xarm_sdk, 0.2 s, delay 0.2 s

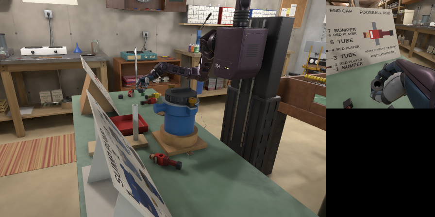R 365 -415 874, 46 45 -76, 70 -72 0, 24, tips 13 19 105, 20 55 105, 5 55 105, -8 36 47, -18 35 43. Base. Camera 803 745 1245, -42 -83 -37, -89 45 3
arm.set_servo_cartesian([364.6, -415.4, 873.9, 179.8, -40.2, 44.2])
arm.set_gripper_position(248)
arm.move_thumb(12.8, 19.3, 104.6)
arm.move_index(20.4, 55.3, 105.3)
arm.move_middle(4.8, 55.5, 105.3)
arm.move_ring(-8.4, 36.0, 47.2)
arm.move_little(-18.1, 34.8, 42.6)
base.move(0.0, 0.0, 0.0)

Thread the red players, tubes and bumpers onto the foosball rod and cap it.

arm.set_servo_cartesian([414.9, -378.8, 952.1, 179.8, -41.0, 53.2])
arm.set_gripper_position(95)
arm.move_thumb(13.8, 34.1, 101.3)
arm.move_index(19.2, 47.5, 103.2)
arm.move_middle(4.7, 48.6, 103.0)
arm.move_ring(-8.8, 35.5, 46.8)
arm.move_little(-17.6, 34.1, 43.2)
